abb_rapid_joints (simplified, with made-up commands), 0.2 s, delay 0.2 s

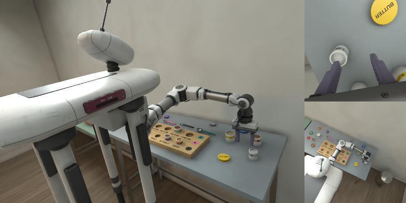R joints -2 101 94 95 -101 -85 -93, 613 -384 90, -1 0 -100, 0 100 0, 56. Torso joints 669. Base. Camera -253 -637 649, 66 68 -31, 67 -72 -16
MoveAbsJ [-2.0,101.3,94.0,95.2,-101.4,-85.0,-92.5], v10, fine, tool0;
g_MoveTo 56.0;
Set_torso [668.8];
Set_base [0.0,0.0,0.0];

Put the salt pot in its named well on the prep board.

MoveAbsJ [-2.2,101.3,93.9,95.3,-101.4,-85.0,-92.6], v60, fine, tool0;
Set_base [1.5,-31.6,0.0];
